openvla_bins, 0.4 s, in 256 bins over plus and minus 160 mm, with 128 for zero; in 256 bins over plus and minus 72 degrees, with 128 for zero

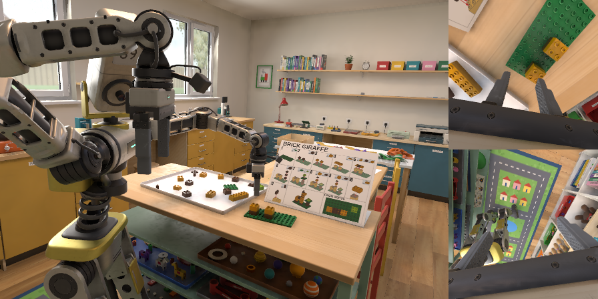R -123 14 532, -4 98 21, -5 21 -98, 110. L 131 167 1225, -3 98 21, -8 21 -97, 45. Base. Camera 514, 4 -98 -21

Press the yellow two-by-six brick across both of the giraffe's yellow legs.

128 128 128 128 128 128 255 100 126 189 130 88 119 110 128 128 128
